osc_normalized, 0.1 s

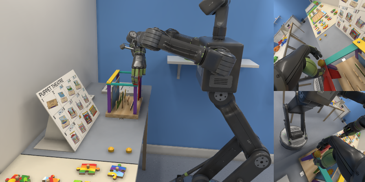R 441 -261 1026, -1 0 -100, -54 84 1, 37, tips 15 21 124, 23 72 125, 6 73 125, -10 41 66, -21 39 60. L 443 10 1028, 1 0 -100, 3 -100 0, 37, tips 15 -21 124, 24 -73 125, 6 -73 125, -10 -40 66, -21 -39 59. Base. Camera 303 1310 1413, 10 -94 -32, -99 -11 2

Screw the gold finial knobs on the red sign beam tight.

[-0.004, -0.002, 0.001, 0.000, 0.000, 0.000, 0.22, 0.000, 0.000, 0.000, 0.000, 0.000, 0.000, 0.000, 0.000, 0.000, 0.000, 0.000, 0.000, 0.000, 0.000, 0.000, -0.004, -0.002, 0.002, 0.000, 0.000, 0.000, 0.22, 0.000, 0.000, 0.000, 0.000, 0.000, 0.000, 0.000, 0.000, 0.000, 0.000, 0.000, 0.000, 0.000, 0.000, 0.000, 0.000, 0.000, 0.000]
